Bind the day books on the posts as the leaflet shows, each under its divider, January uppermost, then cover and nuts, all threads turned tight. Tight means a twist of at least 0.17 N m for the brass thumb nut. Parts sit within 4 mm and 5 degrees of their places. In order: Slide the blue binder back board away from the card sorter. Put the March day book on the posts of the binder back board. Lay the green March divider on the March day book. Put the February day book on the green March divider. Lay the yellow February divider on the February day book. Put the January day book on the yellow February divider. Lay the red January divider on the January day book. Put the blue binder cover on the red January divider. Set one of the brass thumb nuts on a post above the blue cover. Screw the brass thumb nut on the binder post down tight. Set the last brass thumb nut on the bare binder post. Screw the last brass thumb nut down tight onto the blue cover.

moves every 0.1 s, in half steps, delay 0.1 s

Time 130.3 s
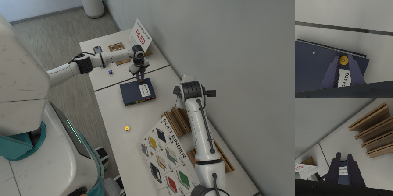C559 R542652351509584553478554419018e540608241 L488710414500600500584500554022e420634383

L500500500500604500500
L500500500500604500500e500500500
L500500500500604500500
L500500500500602500500
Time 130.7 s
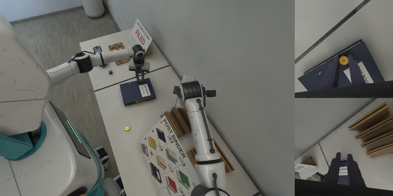C559 R542652351509584553478554419018e540608241 L488710414500600500598500479022e421633383

L500500500500596500512
L500500500500562500500
L500500500500524500500
hold
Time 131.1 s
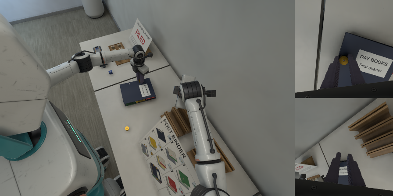C559 R542652351509584553478554419018e540608241 L488710414500600500565500424022e421632383

hold
hold
hold
hold
L500500500500454500500
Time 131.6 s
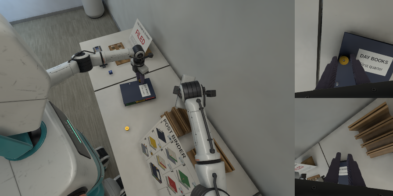C559 R542652351509584553478554419018e540608241 L488710414500600500563500423034e421632383

L500500500500410500500
L501500498500396500500
L500500500500396500500
L500500500500396500500
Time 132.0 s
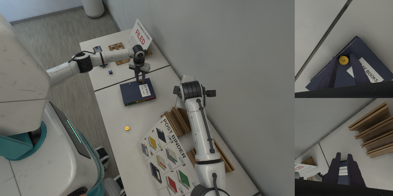C559 R542652351509584553478554419018e540608241 L488710414500600500597500475034e421633383

L500500500500396500500e498512496
L500500500500398500500
L500502500500398500500
L500500500500396500500
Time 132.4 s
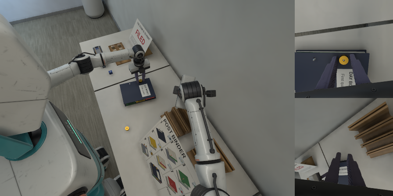C559 R542652351509584553478554419018e540608241 L488710414500600500586500550034e421635383

L500500500500396500500
L500500500500396500500
L500500500500396500500
L500500500500396500500
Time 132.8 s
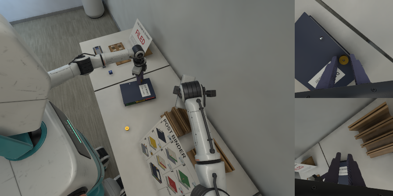C559 R542652351509584553478554419018e540608241 L488710414500600500525500597034e421636382

L498500499500398500500
L500500500500398500500e504512493
L499500502502396501500
L500502500499396502500
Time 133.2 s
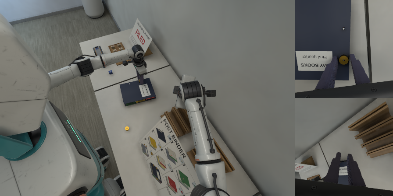C559 R542652351509584553478554419018e540608241 L488710414501600500450501586034e420637381

L501500498500396500500
L500500500502396501500
L500500500500396500500
L500500500500398500500
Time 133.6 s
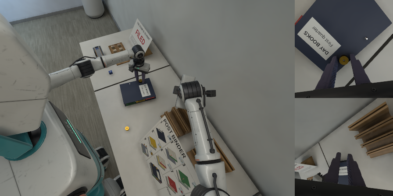C559 R542652351509584553478554419018e540608241 L488710414500600500403500525034e421639380

L500500500500398500500
L500500500499396502500
L500500500499396502500e506510489
L500500500502396501500
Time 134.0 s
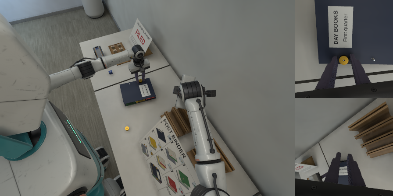C559 R542652351509584553478554419018e540608241 L488710414500600499414500449034e422640379

L500502500502396501500
L500500500500398500500
L500500500500404500466
L500500500500442500500
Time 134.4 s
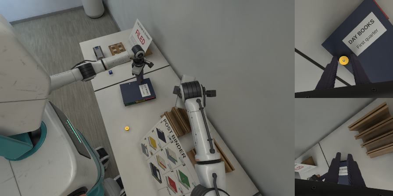C559 R542652351509584553478554419018e540608241 L488711414500600500474500403034e422642377

hold
hold
hold
hold
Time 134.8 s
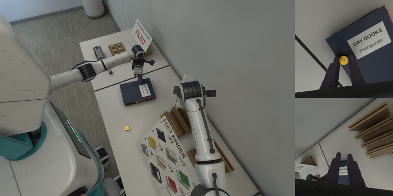C559 R542652351509584553478554419018e540608241 L488711414500600500490500400023e423643377

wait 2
L500500500500542500500
L500500500500586500500
L500500500500604500500
L500500500500606500500
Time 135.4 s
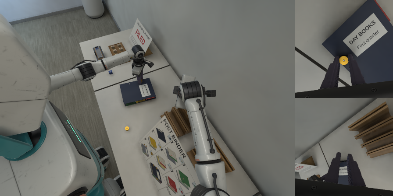C559 R542652351509584553478554419018e540608241 L488711414500600500460500409022e422642378

L500502500500606500500e499496502
L500502500500606500500
L500502500500606500500
L500502500500606500500
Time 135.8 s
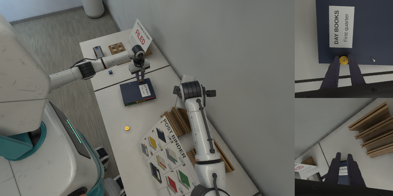C559 R542652351509584553478554419018e540608241 L488711414500600500406500465022e422640379

L500502500500606500500
L500502500500606500500
L500502500498606499500
L500504500498606499500
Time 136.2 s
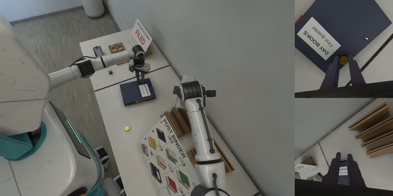C559 R542652351509584553478554419018e540608241 L488711414500600500410500544022e421638380

L500504500498606499500
L500504500498606499500
L500504500498606499500
L500504500498606499500e497502500
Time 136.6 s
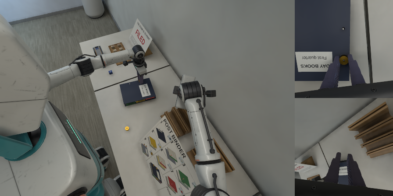C559 R542652351509584553478554419018e540608241 L488711414500600500469500595022e421636381

L500504500498606499500
L500506500500606500500
L500506500500606500500
L500506500500606500500
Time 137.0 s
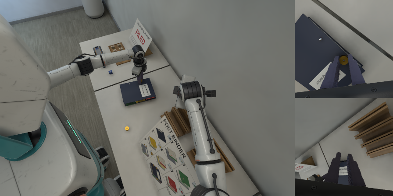C559 R542652351509584553478554419018e540608241 L488711414500600500547500588022e421636382

L500506500500608500500
L500506500500606500500
L500506500498596499500
L500506500498586499500
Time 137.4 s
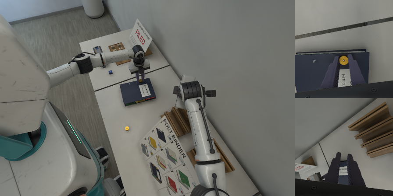C559 R542652351509584553478554419018e540608241 L488711414500600500596500528022e421634383

L500506500500580500500
L500506500500580500500
L500506500500582500500
L500506500500576500500
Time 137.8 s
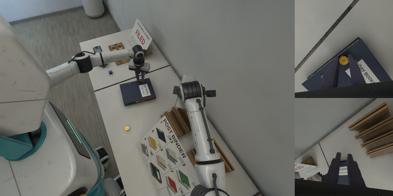C559 R542652351509584553478554419018e540608241 L488711414500600500595500468024e421633383

L500504500500548500500
L500504500500518500500
hold
hold
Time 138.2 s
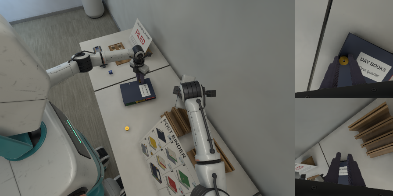C559 R542652351509584553478554419018e540608241 L488711414500600500577500436024e421632383

L500498500500500500510
L500494500500500500516
hold
hold
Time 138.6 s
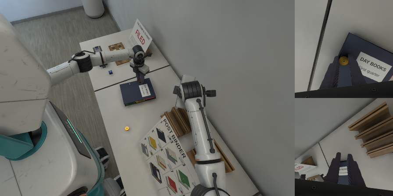C559 R542652351509584553478554419018e540608241 L488711414500600500576500435024e420632384

hold
hold
hold
L500496500
L500472497
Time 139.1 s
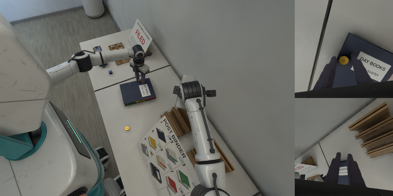C559 R542652351509584553478554419018e540608241 L488710414500600500576500436040e420632384

L499452492500498500500e487490510
L494456457500490503500
L489474419499480504503
L484492399499474504500
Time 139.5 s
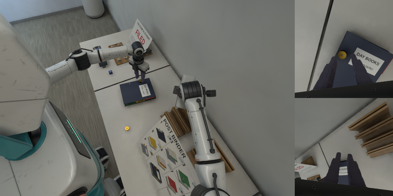C559 R542652351509584553478554419018e540608241 L488703410500600500578500438040e417631386

L481502394499472502504
L478510391497472500500
L475512392496470499505
L475514392496468499500
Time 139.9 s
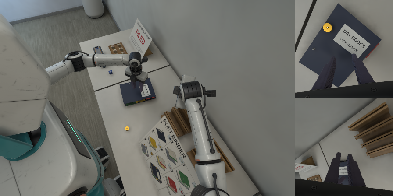C559 R542652351509584553478554419018e540608241 L484702387499600500589501455044e410636387

L473514393496466499500
L472516395496466499500
L472516395498468499500e492540481
L472516395498466499500
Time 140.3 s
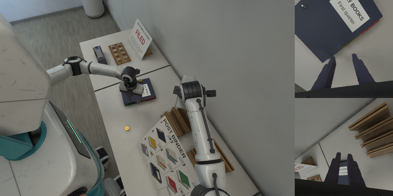C559 R542652351509584553478554419018e540608241 L479705364501600498598499478045e406642385

L471514396498466499503
L470516398500466500500
L471520402500466503500
L478530420502474504500
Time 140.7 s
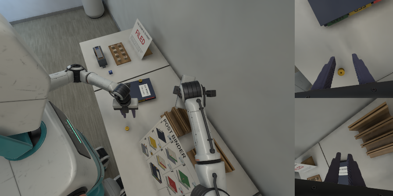C559 R542652351509584553478554419018e540608241 L473708344503600498600497500046e406651380

L484538443502482504500
L491526470500490503500
L496510492
hold
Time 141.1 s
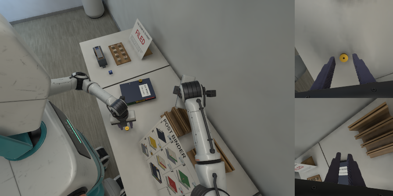C559 R542652351509584553478554419018e540608241 L469714328500600500598500518048e410657373

hold
L500510500498500499497
L500522500500500500490
L500524500500500500500
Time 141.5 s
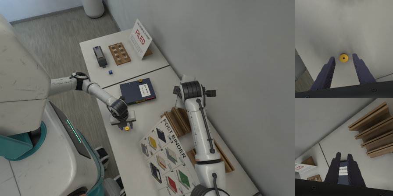C559 R542652351509584553478554419018e540608241 L469716328500600500598500519048e409657373

L501518498
L500512500
L500504500
hold
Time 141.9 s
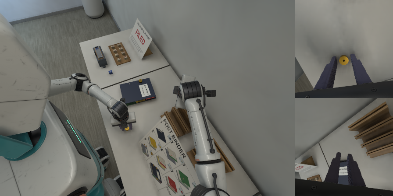C559 R542652351509584553478554419018e540608241 L469720328500600500598500519038e408658372

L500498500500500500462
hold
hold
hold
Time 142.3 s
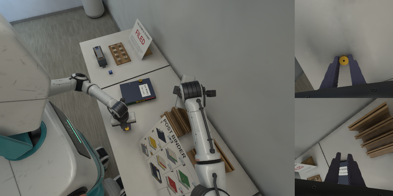C559 R542652351509584553478554419018e540608241 L469720328500600500598500519024e408658373

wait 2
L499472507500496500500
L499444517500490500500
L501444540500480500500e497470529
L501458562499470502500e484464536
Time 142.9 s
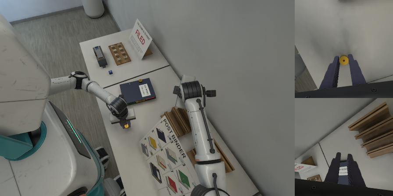C559 R542652351509584553478554419018e540608241 L469712331501600500597499524024e408656374

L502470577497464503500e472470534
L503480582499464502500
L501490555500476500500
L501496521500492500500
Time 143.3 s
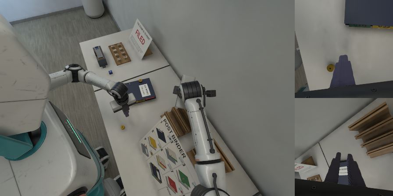C559 R542652351509584553478554419018e540608241 L469706347500600499588501548000e403650381

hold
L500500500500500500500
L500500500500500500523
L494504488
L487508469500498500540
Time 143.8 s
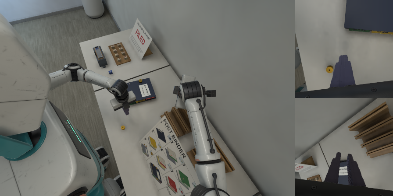C559 R542652351509584553478554419018e540608241 L469706348500600498587501549000e402649382

L480512448503496500540
L475516433503498500536
L476526434
L482540446500498500500
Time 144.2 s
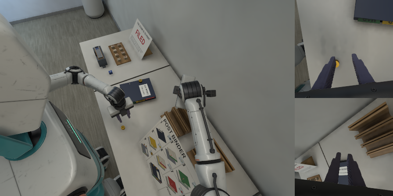C559 R542652351509584553478554419018e540608241 L465708338500600500586500551048e403653379

L491536467
L494518488500500500500
hold
hold
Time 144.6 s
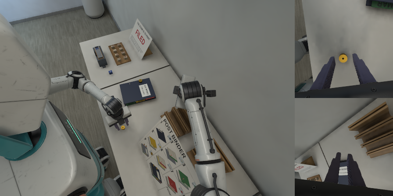C559 R542652351509584553478554419018e540608241 L463715330500600500586500551048e403657376

L501500498500500500497
L501510498
L500520497
L500522497
